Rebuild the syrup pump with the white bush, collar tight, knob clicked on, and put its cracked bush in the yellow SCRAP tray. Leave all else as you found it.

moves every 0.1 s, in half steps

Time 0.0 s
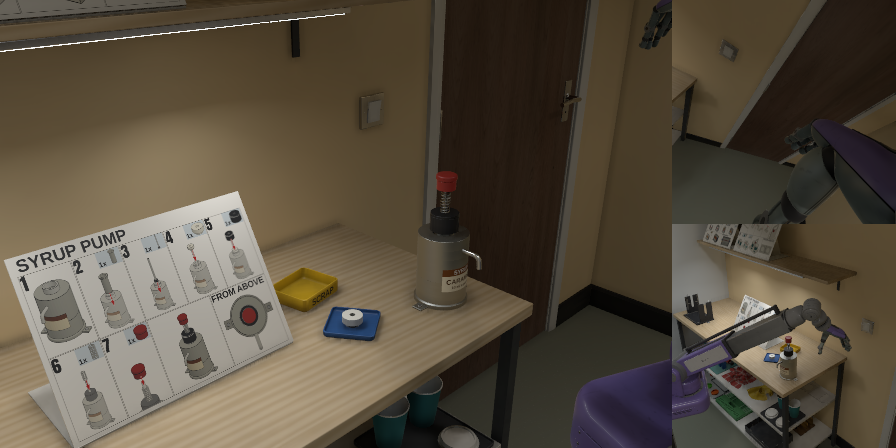C524 R670559604500600500466500594093t515490622i521603619m504605623r487605619l472601598e676522559

R500498498
B500502504
B498508515
B497516531
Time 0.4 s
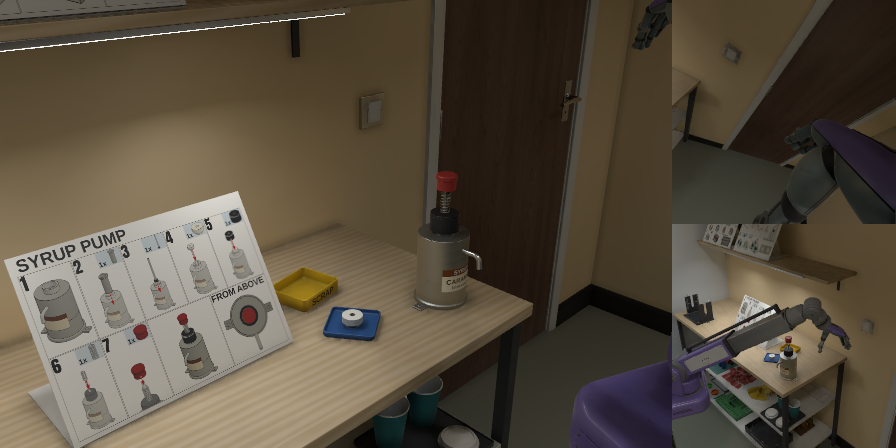C524 R663560604500600500463500593093t515490622i521603619m504605623r487605619l472601598e672522559

B495525546
B493531559
B491536568
B491538574
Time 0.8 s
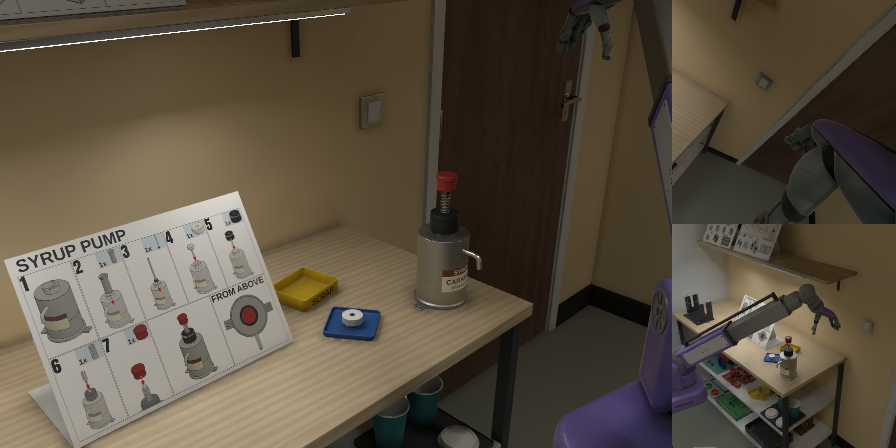C524 R619560598500600500447500585093t515490622i521603619m504605623r487605619l472601598e639522556

B491540576
B490539574
B491537570
B492531561
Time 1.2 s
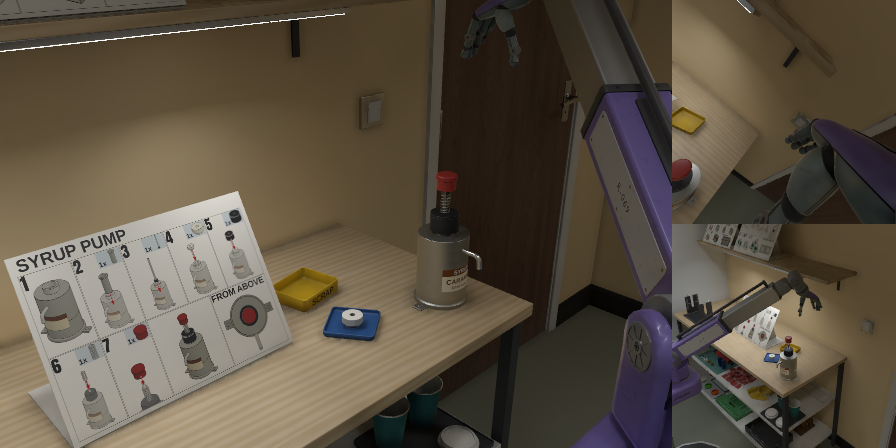C524 R574559584500600500433500574093t515490622i521603619m504605623r487605619l472602598e597522545

B495525548
B496517533
B498509518
hold
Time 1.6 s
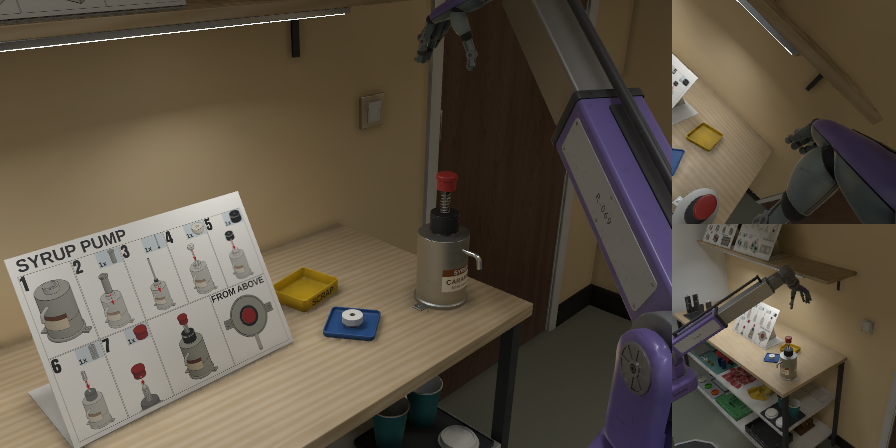C524 R550559572500600500425500567093t515490622i521603619m504605623r487605619l472602598e577522536

hold
hold
hold
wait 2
Ri501500500r500490503l500497501
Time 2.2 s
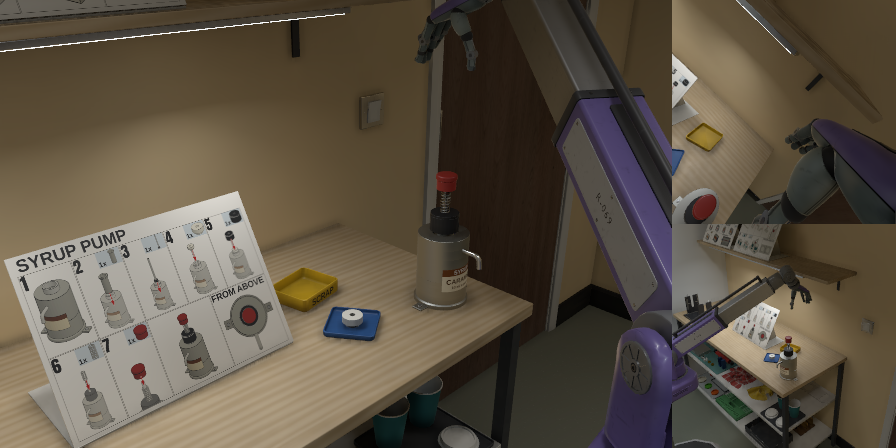C524 R550559573500600500426500567093t515490622i521603619m504605623r487605619l472602598e577522536

Ri502500500m501500500r500466500l501481506
Ri502500500m502500500r502439482l505453501
Rm502500500r503442465l509439479
Rr505462460l509452470
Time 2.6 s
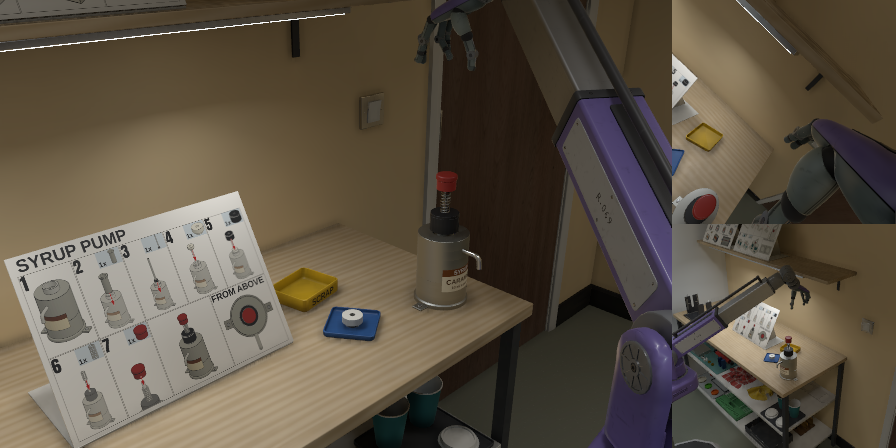C524 R551559573500600500426500567093t515490622i523603619m506605623r488546606l475556601e577522536

Rr504486474l507477472
Rr501495488l503494486
Rr500499495
Rr499499498l501499498
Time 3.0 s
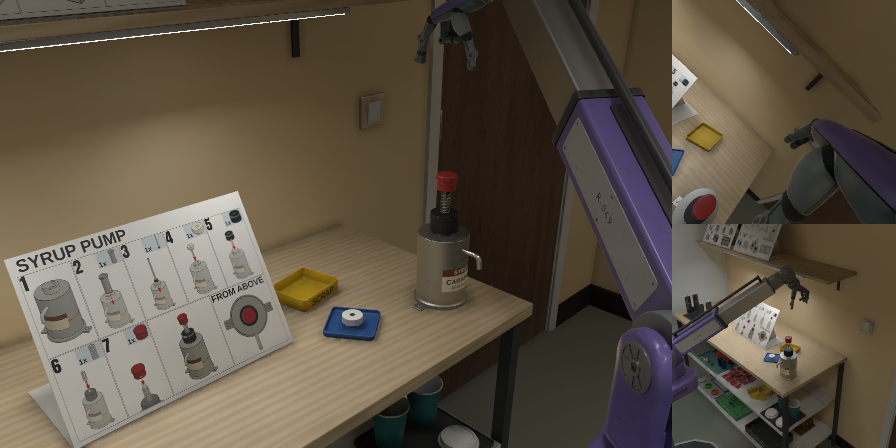C524 R551559573500600500426500567093t515490622i523603619m506605623r492532580l481533573e577522536

R500500498l501500498e500500500
Rr500500499e502498498
Rr500500499e500500500
R502500498e500498498
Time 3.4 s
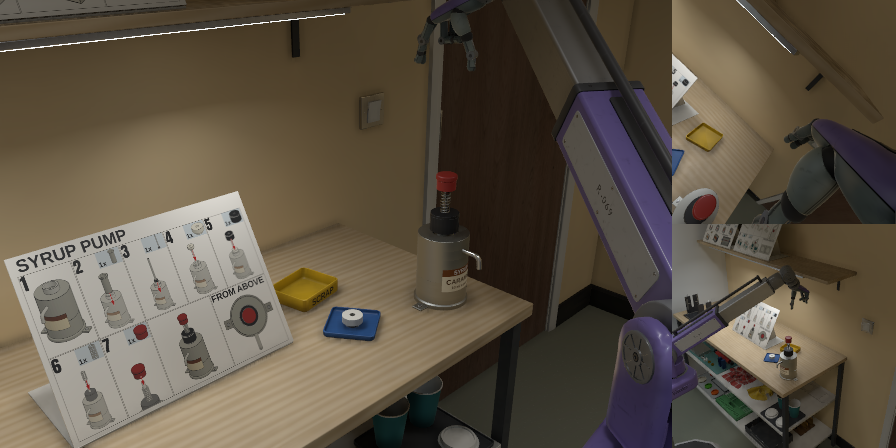C524 R550560573500600500426500567093t515490622i523603619m506605623r491532578l482532571e577522536

Re500496498
Re500496498
Re500496498
Re500496498
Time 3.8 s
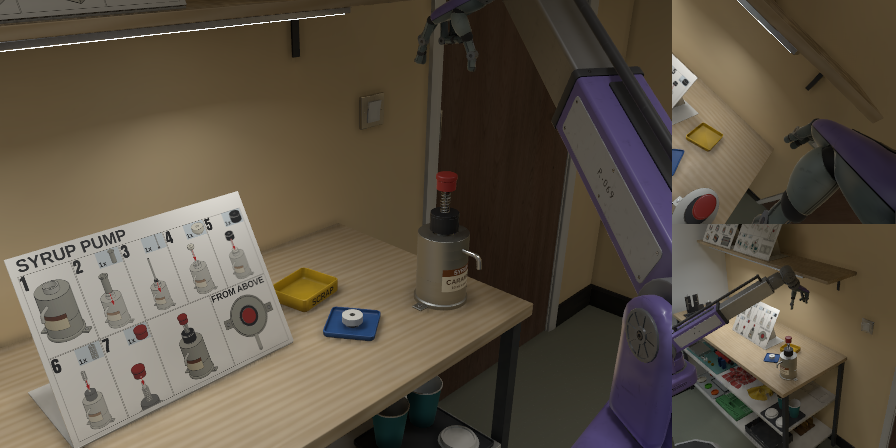C524 R551560573500600500426500567093t515490622i523603619m506605623r491532578l482532571e577522535

Re498496498
R500498498e500496498
hold
hold
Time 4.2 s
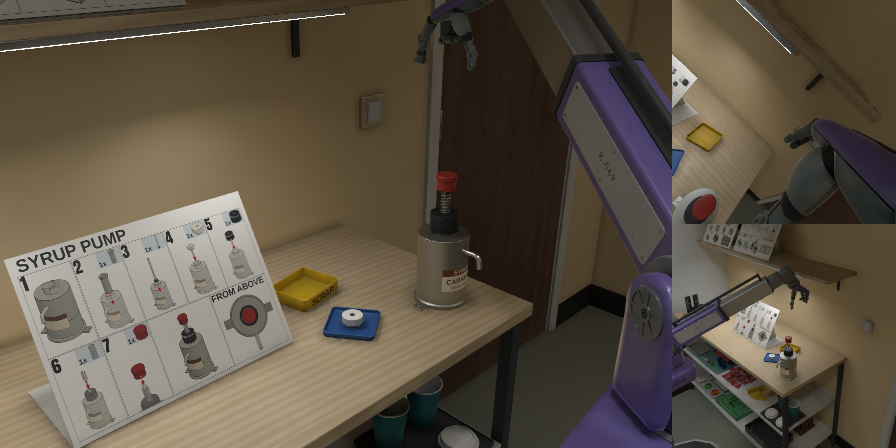C524 R551560573500600500426500567093t515490622i523603619m506605623r491532578l482532571e577521535

hold
hold
hold
R502506496500506500500t500502500i500499500m500499500
R502518490500512500500t500505500i500496501m500495500
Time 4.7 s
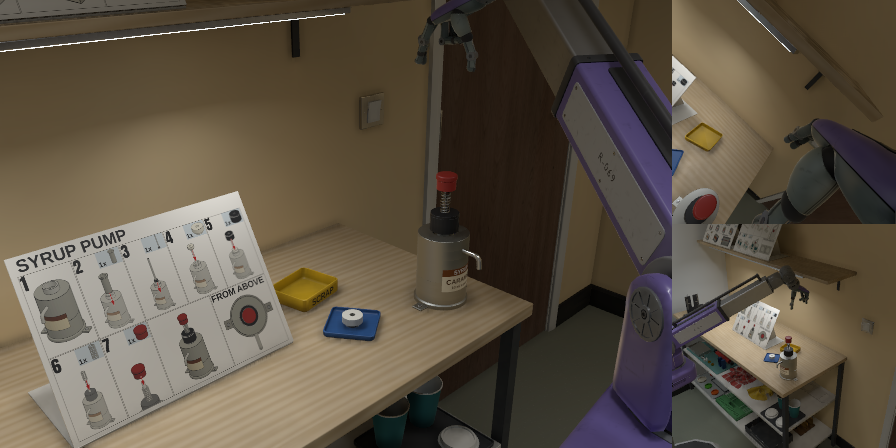C524 R551560573500600500426500568093t515490622i523603619m506605623r491532578l482532571e577521534

R502542480500520500500t500508500i500493502m500492500
R502566470500528500500t500510500i500491503m500490500
R504598460500540500500t500511500i500492503m500489500
R504616454500548500500t500511500i500491502m500489500
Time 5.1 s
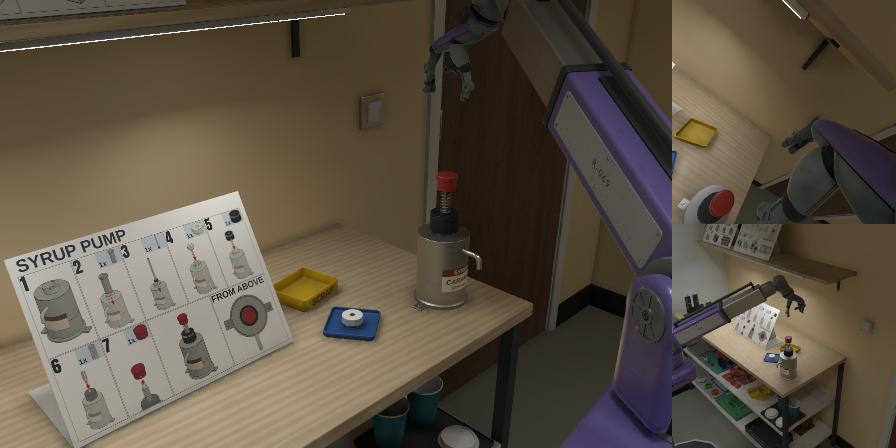C524 R551576567500600500444500583074t515503622i523593622m506592623r491532578l482532571e575533525

R502618452500550500500t500511500i500492501m500489500
R504604456502544498500t500508500i500490501m500495500
R502578466502534498500i500495500m500495500
R502554478500524500500t500498500i500496500
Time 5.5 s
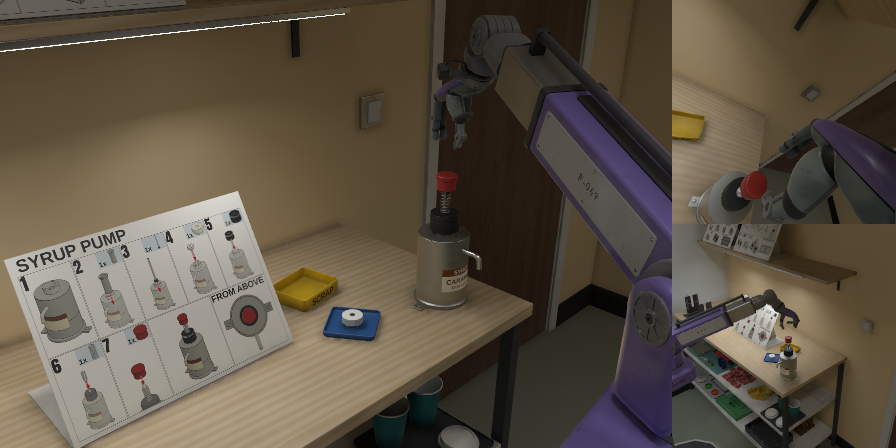C524 R552595559500600500469500595056t515512622i523583623m506584623r491532578l482532571e570552511

R500528488500512500500t500499500
Rt500501500
Ri500499500m500498500
Rt500508499i500495500m500495499r500499496l501499498
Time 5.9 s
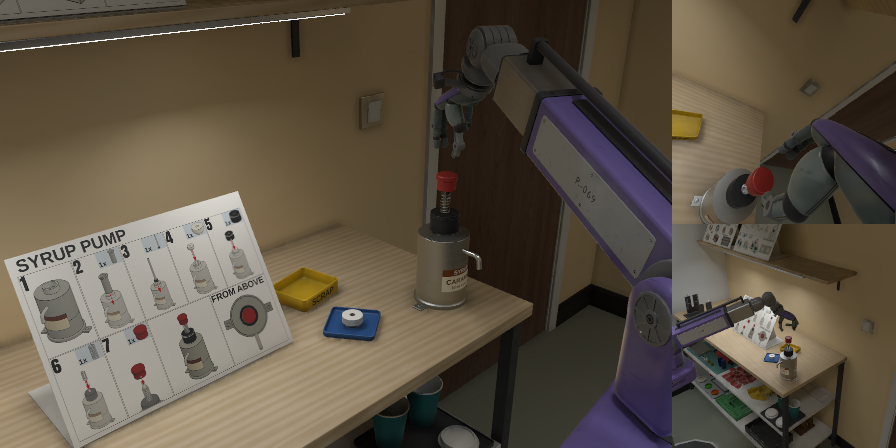C524 R552597558500600500472500596054t515513622i523582623m506581623r491532578l482532570e569555509

Rt500501500i501500500m500499500r500500499l501500500
Rm500502500
Ri500503500r500500501
R502498498
hold
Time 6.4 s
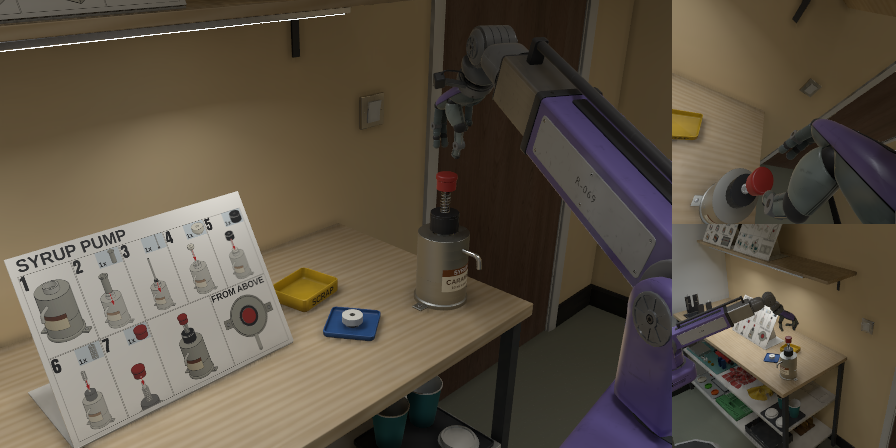C524 R552597558500600500472500596054t515513622i524582623m506582623r491531578l482532570e569555509

R500498498
R500498498
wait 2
R502516500
R504534502
R504550502
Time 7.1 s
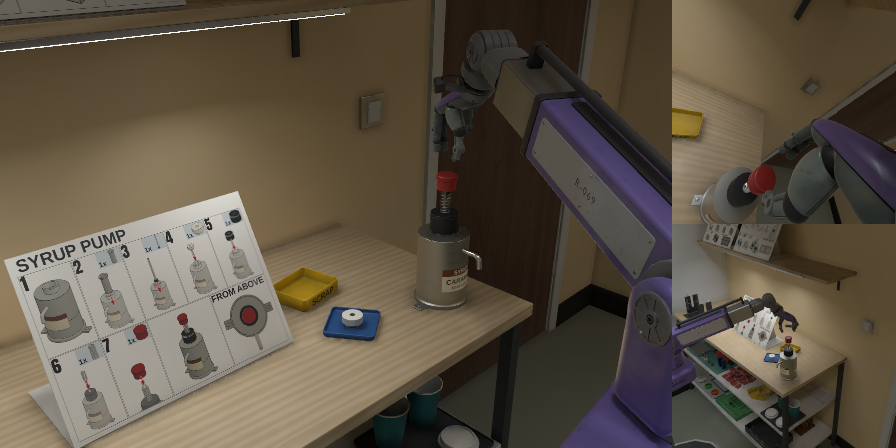C524 R552600558500600500472500596054t515513622i523582623m506582623r491531578l482532570e569558509

R502554502
R502554500
R500546500
R500536500
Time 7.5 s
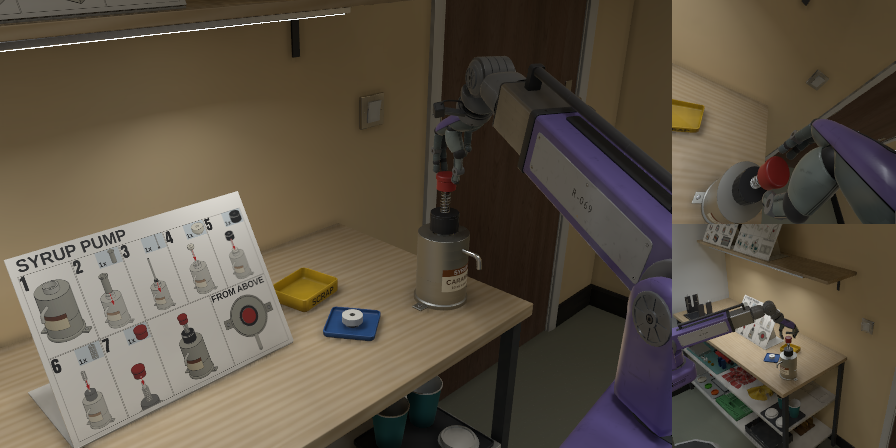C524 R552611558500600500472500596054t515513622i523582623m506582623r491531578l482532570e570567509

R500524498
R502512498
hold
hold
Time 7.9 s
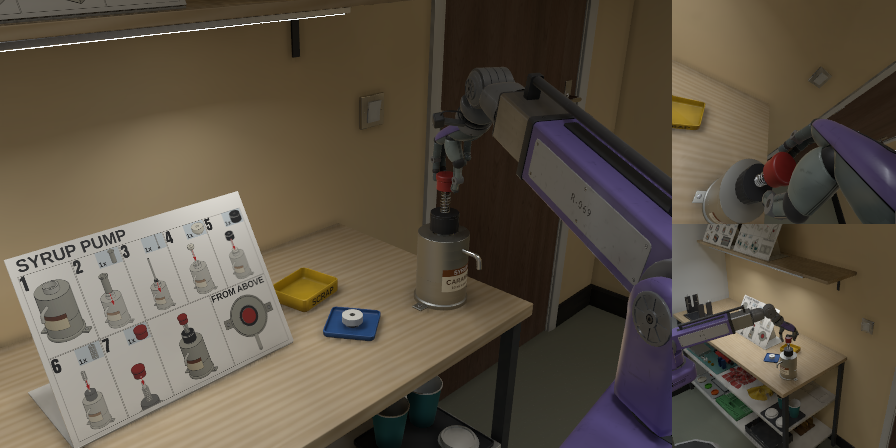C524 R552614558500600500472500596054t515513622i523582623m506582623r491531578l482532570e570569509

hold
Rt500504500i500498500m500497500
Rt500506500i500496500m500495500
Rt500505500
Rt500502500i500497500m500495500
Ri500496500m500495500
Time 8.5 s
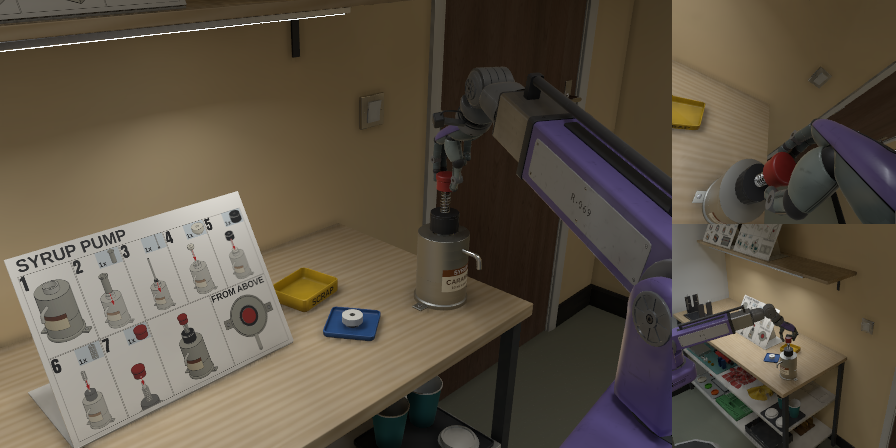C524 R552614558500600500472500596044t515519622i523578623m506577623r491531578l482532570e570569509

Ri500495500m500495500
Rt500501500i500495500m500495500
Rt500503500i500494500m500495500
Rt500505500i500494500m500495500
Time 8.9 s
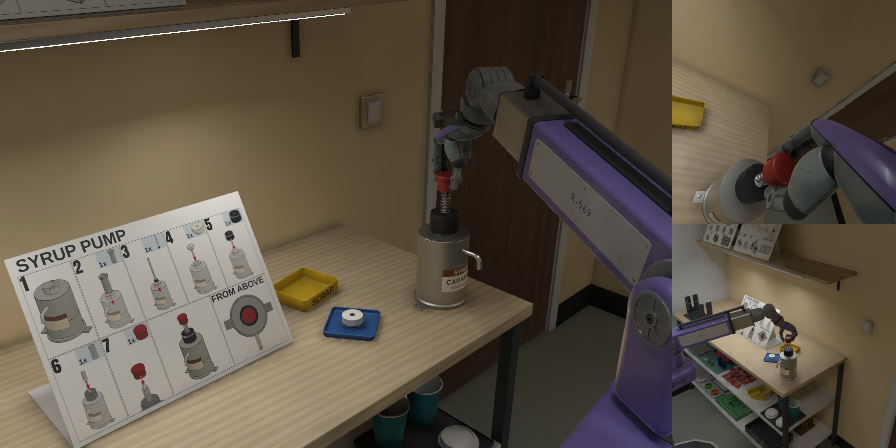C524 R552614558500600500472500596037t515519622i523572623m506571623r491531578l482532570e570569509

Rt500505500i500493500m500495500
Rt500502500i500498500m501500500
Rt500509498i500494499m500496499r500500499l501500499
Rt501519495i499490498m500492497r500499496l501499497
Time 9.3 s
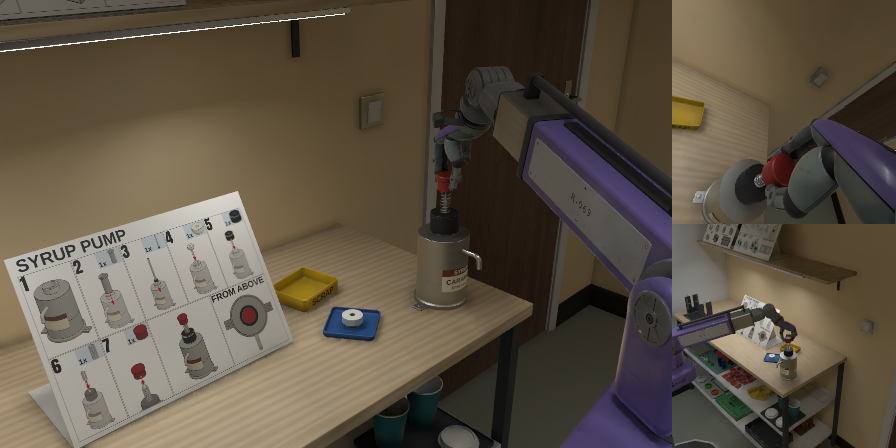C524 R552614558500600500472500596033t515521622i524570623m506569623r491531578l482532570e570569509

Rt502525491i498486496m499487495l502499496
R500490498r500499496l502499496
R500472500t503526492i498485497m499487496r500499496l502500496
R500452500t503525492r500499496l501499496
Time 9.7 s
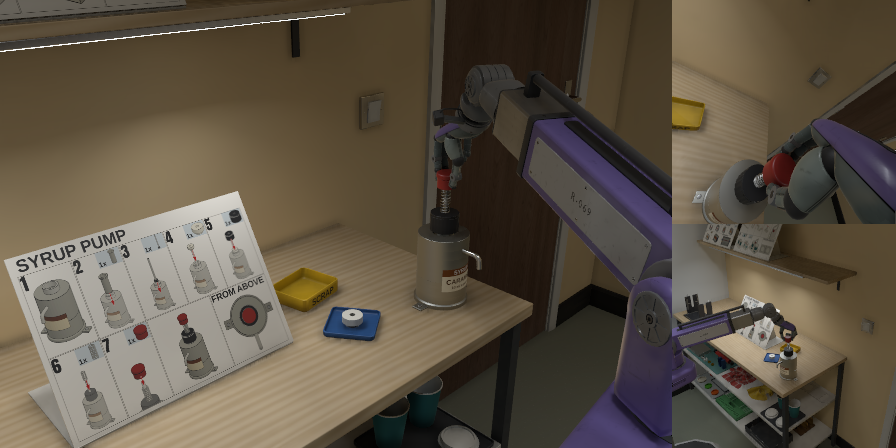C524 R552612558500600500472500596030t515523622i524568623m506567623r492530574l483531565e569568509

R502442500t503522494i499487498m500490497r500499496l501499496
R502438498t503525492i498487497m500489496r500499496l501499496
R500442498t503526491i498486496r500499496
R500446500r500499496l500500498
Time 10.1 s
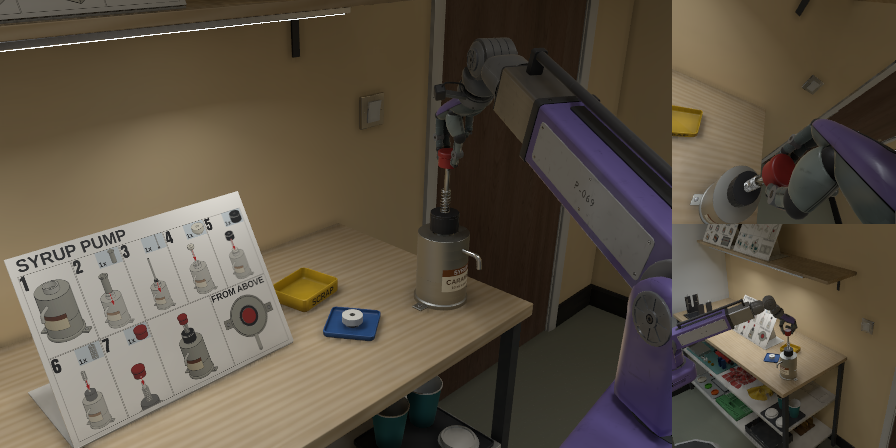C524 R552601558500600500472500596030t515522622i523568623m506567623r492529569l484530560e569558509

R500454500i499486497r500499496
R502460500
R500466498i498486497r500500496l500501499
R500472498
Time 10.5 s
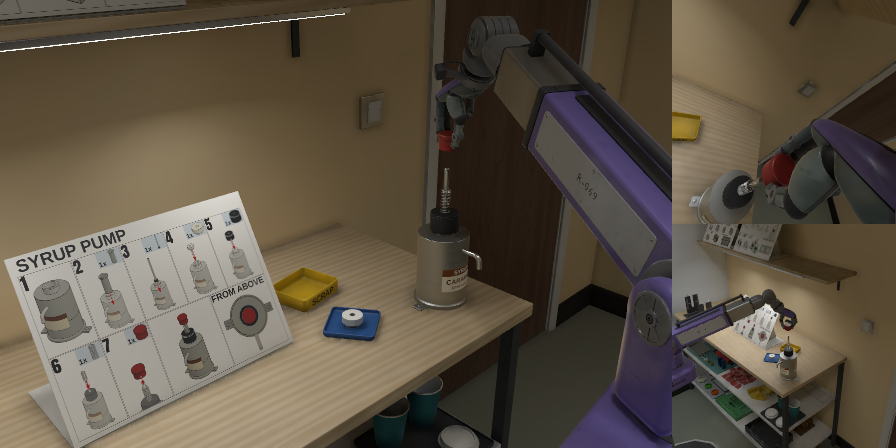C524 R552593559500600500472500596030t515522622i524568623m506567623r492528566l483530558e569551510

hold
R502496500
hold
hold
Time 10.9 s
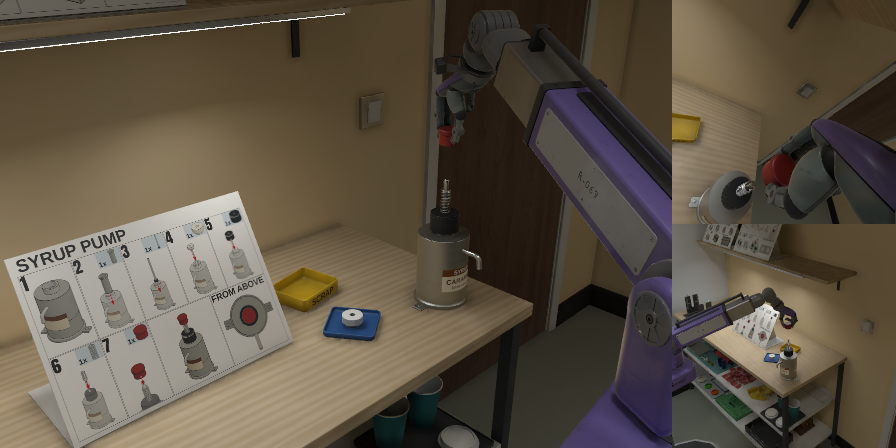C524 R552591559500600500472500596030t515522622i524568623m505567623r492528565l483531557e569550510

R494508502
R486520506
R470544512
R458568520500502500500
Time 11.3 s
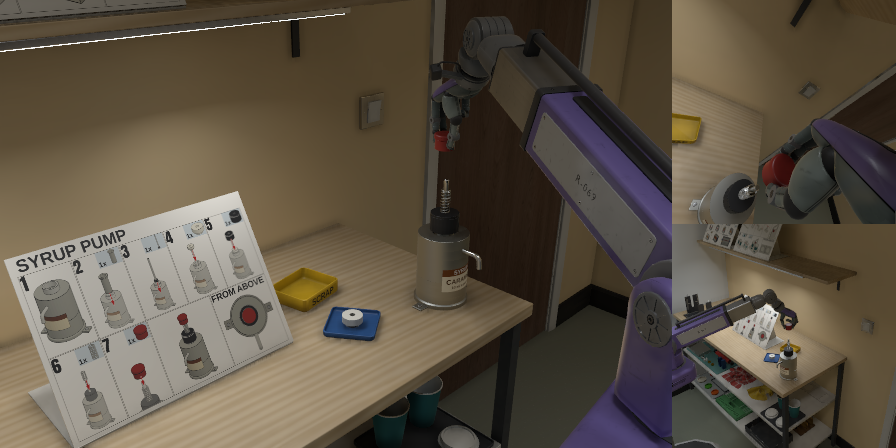C524 R549596560500600500472500596030t515522622i524568623m505567623r492528565l483531557e567554511

R442592528
R432606532
R426614534
R426616534
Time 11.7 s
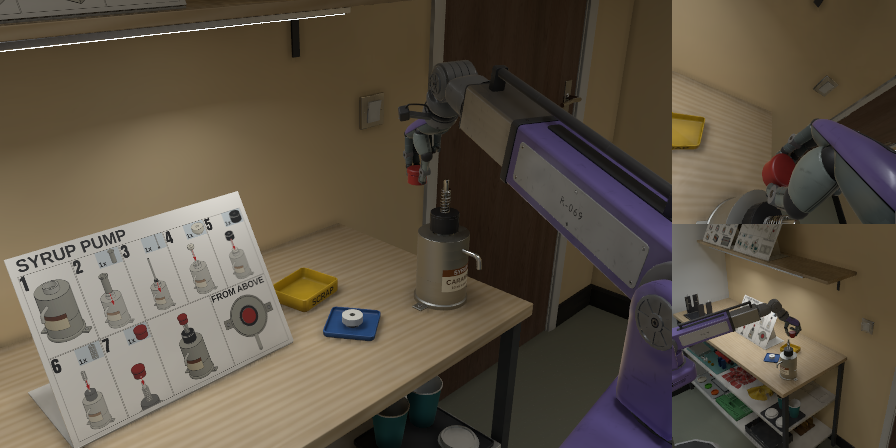C524 R537616566500600500473500596030t515522622i524568623m505567623r492528565l483531557e556570517

R426618534500502500500
R426618534
R426616534502502502500
R426618534
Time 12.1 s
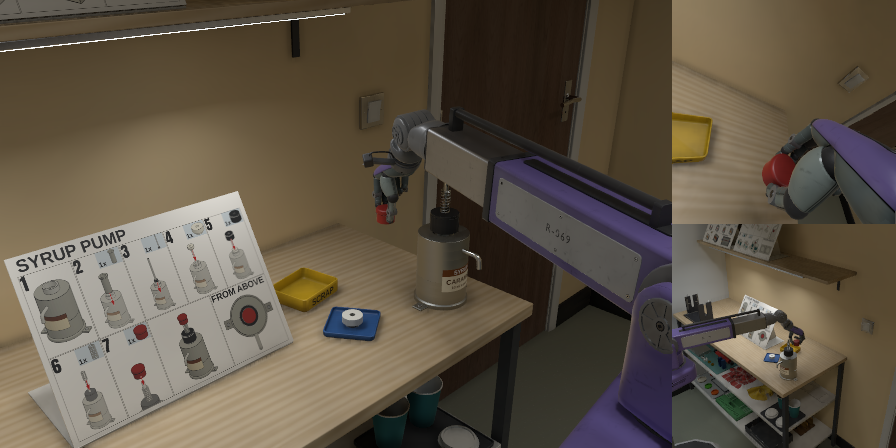C524 R522640573500600499474501597030t515522622i524568623m505567623r492528565l483531557e542590524

R436622530
R448622524
R468610516502502500500
R484592508
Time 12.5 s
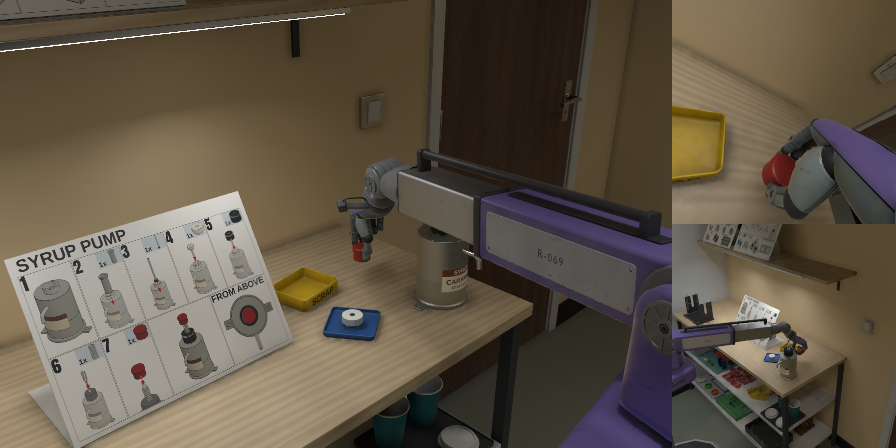C524 R511664578500600500475500597030t515523622i524568623m505567623r492528565l483531557e533610530

R496562500
R500540498
R500524498
R500518498
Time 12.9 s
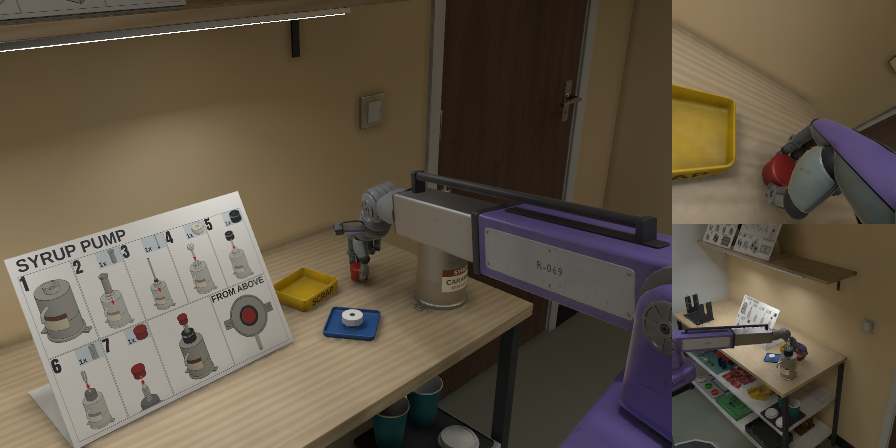C524 R510674578500600500475500597030t515523622i524568623m505567623r492528565l483531557e532619530

R502510500
R502502500
hold
hold
Rt501513497i499493499m500494498
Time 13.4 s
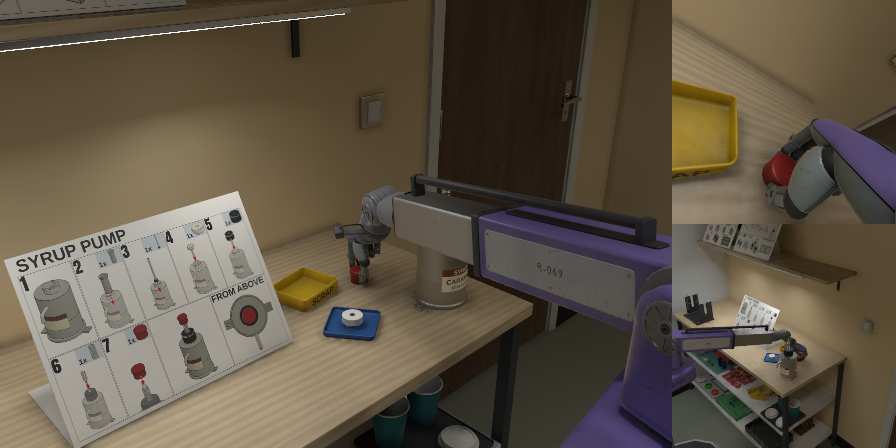C524 R510675578500600500475500597030t516523622i524568623m505567623r492528565l483531557e532620530

R502500500500498500500t501500500i501500500m500499500r500499500
R502500500500496500500t500499500i500501500m500501500r500499500
Rr500501500
R502500498500496500500t499500500i499501500m500501500r500501500
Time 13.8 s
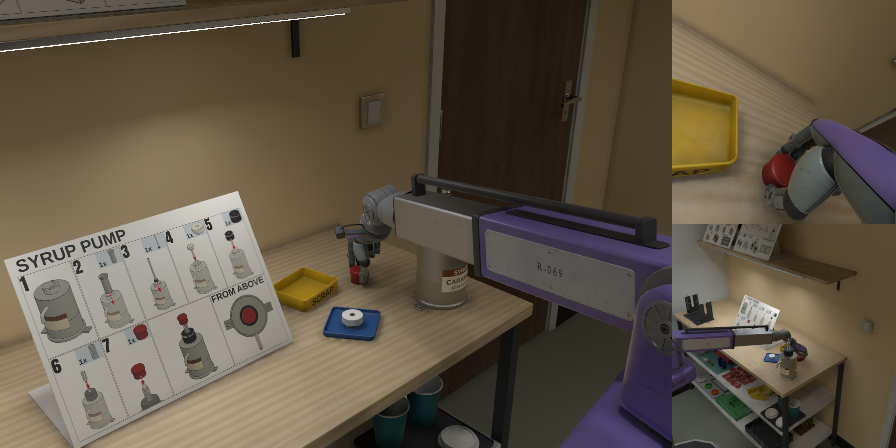C524 R510675578500600500473500596033t516520622i524570623m506568623r492527565l483531557e532621530

Rm500502500
R502498498500496500500t500496500i500505500m500506500
R500496500t500493500i500510500m500510500r499501506l499501504
R500480500t500493500i500510500m500510500l499501506
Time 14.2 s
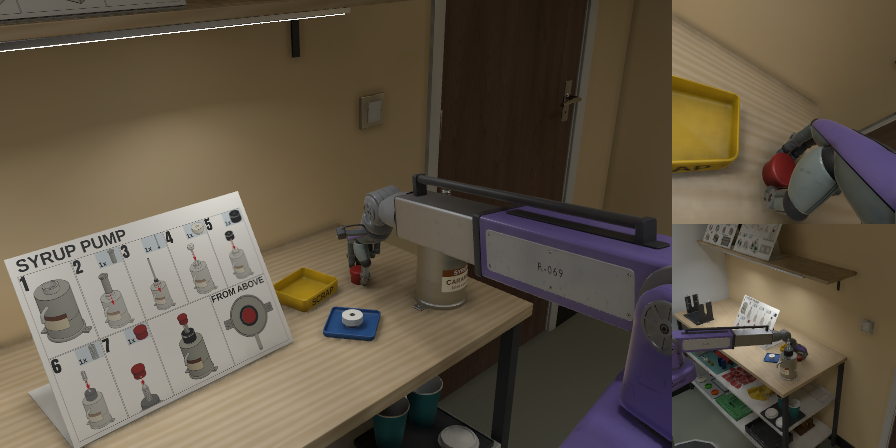C524 R510675578500600500471500596042t516517622i524575623m506574623r492529567l483531558e532621531

R502462498t500497500i500506500m501507500l500501510
R502446498r500502507l500501509
R506434496r500501503l500500505
R514414494r500501503l500501504
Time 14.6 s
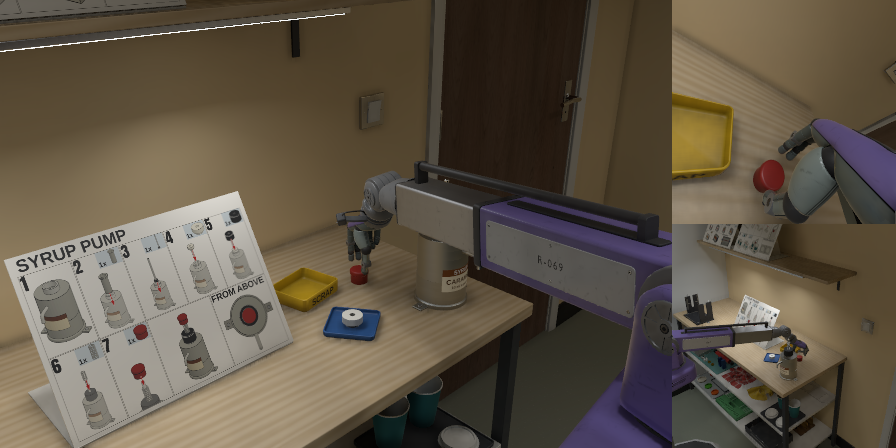C524 R510666578500600500471500596052t515514622i523581623m506581623r492531576l482532568e533613530

R526396488r500501502
R542388480
R556388472
R566390468500502500500l500500501
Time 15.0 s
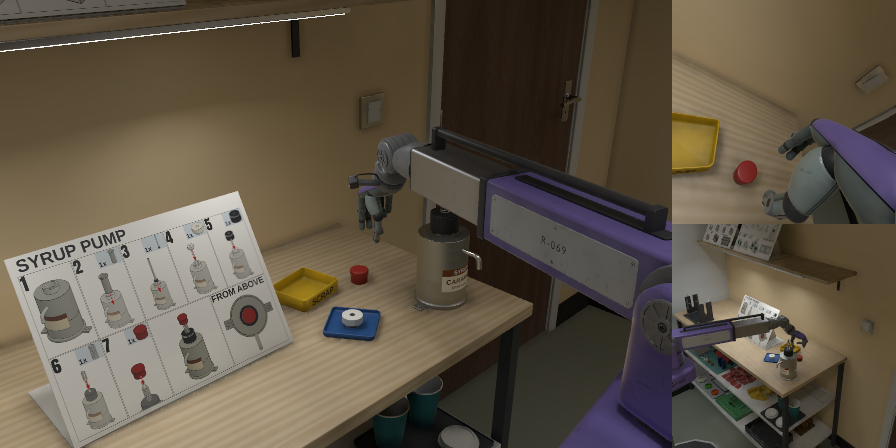C524 R518645575500600500471500596052t515514622i523581623m506581623r492532578l482532570e540595526

R568392466
R572392466
R572394466
R576396464
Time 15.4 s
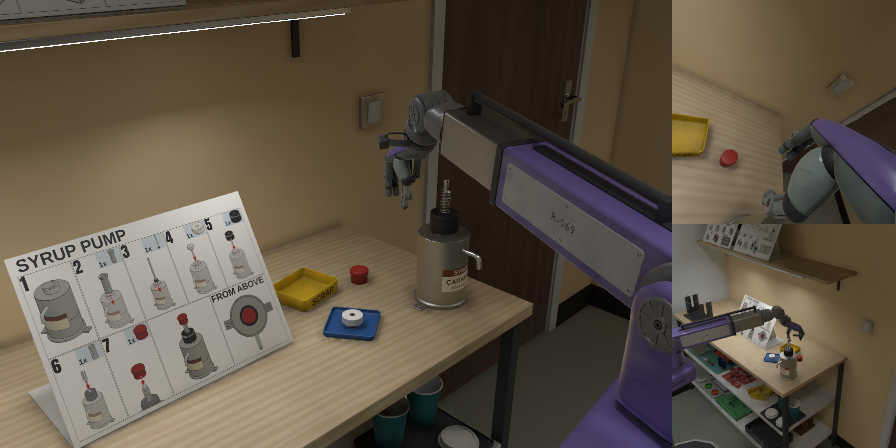C524 R531624568500600501472499596052t515514622i523581623m506581623r492532578l481532570e552577519

R578404462
R578418464498502500500
R572436466
R560460472
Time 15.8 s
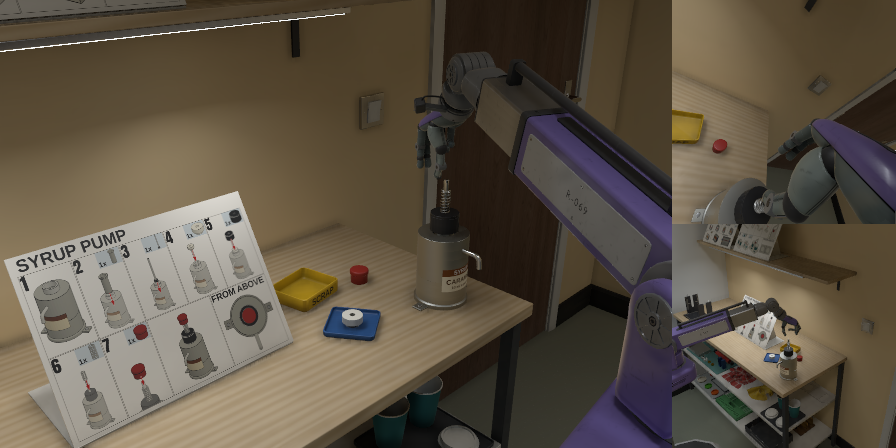C524 R546607561500600500473500596052t515514622i523581623m506581623r492532578l481532570e564563512

R544480478
R524492488
hold
hold
